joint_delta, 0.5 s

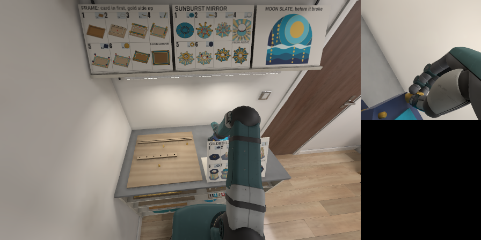R joints 10 51 102 -31 -28, 708 -114 965, 34 -35 -87, 94 22 28, 1, tips 14 41 123, 23 54 124, 6 60 125. Torso joints 748. Base. Camera 21 174 1706, 74 1 -68, 1 -100 0

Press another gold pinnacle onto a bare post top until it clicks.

R501499499510500499t503513495i499496498m500487495 B500500500
